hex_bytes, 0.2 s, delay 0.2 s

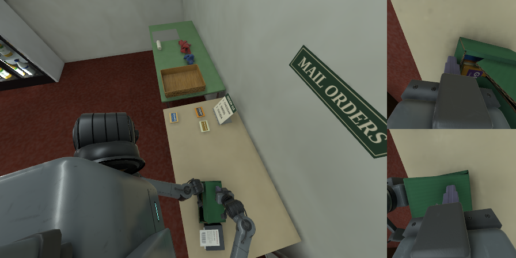R 154 908 44, -21 86 47, 98 20 6, 0. L 15 987 48, 1 100 0, 100 -1 7, 0. Base. Head 70 62. Camera 1063, 0 89 47, 100 0 0

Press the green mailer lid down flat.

7F77F68057FD81281CFFF7FD7F57FC806801821FFF800800800800800
